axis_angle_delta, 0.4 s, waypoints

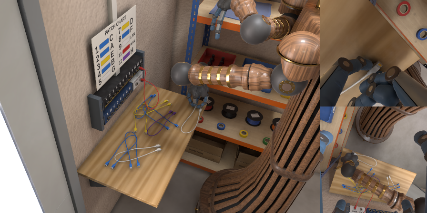R 355 -167 592, -19 15 -97, 43 90 5, 195, tips 0 -110 179, 109 0 179, 0 109 179, -109 0 179. L 467 -216 19, 0 -2 -100, -7 -100 2, 0, tips 0 -21 147, 17 0 179, 0 25 104, -18 -1 179. Base. Camera 266 1226 1254, 22 -72 -66, -94 -34 5

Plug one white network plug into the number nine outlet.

right position: 0.0 0.0 0.0; rotation: 0.50 0.43 -0.75 0.2; thumb: 0.0 0.0 0.0; index: 0.0 0.0 0.0; middle: 0.0 0.0 0.0; ring: 0.0 0.0 0.0
left position: 0.0 0.0 0.0; thumb: 0.0 -0.5 -0.6; index: -1.0 0.0 -0.1; middle: 0.0 0.1 0.8; ring: 1.0 0.1 -0.1
base: 0.0 0.0 0.0
